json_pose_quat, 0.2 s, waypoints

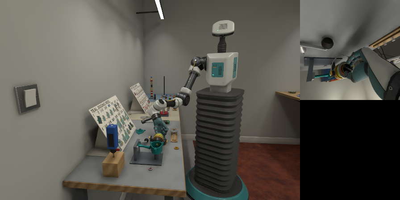R 660 -148 867, 84 54 -3, -31 44 -84, 22, tips 15 26 124, 24 64 125, 7 64 126, -10 40 62, -22 40 55. Base. Camera 1449 421 1300, -76 -61 -21, -62 78 -2
{"arm": {"position": [0.660, -0.148, 0.867], "rotation": [0.680, -0.506, 0.509, -0.149], "gripper": 0.022, "thumb": [0.015, 0.026, 0.124], "index": [0.024, 0.064, 0.125], "middle": [0.007, 0.064, 0.126], "ring": [-0.010, 0.040, 0.062], "little": [-0.022, 0.040, 0.055]}, "base": [0.000, 0.000, 0.000]}

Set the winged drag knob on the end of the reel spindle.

{"arm": {"position": [0.645, -0.157, 0.875], "rotation": [0.680, -0.507, 0.509, -0.149], "gripper": 0.019, "thumb": [0.015, 0.030, 0.124], "index": [0.024, 0.063, 0.125], "ring": [-0.010, 0.040, 0.064], "little": [-0.021, 0.040, 0.058]}}
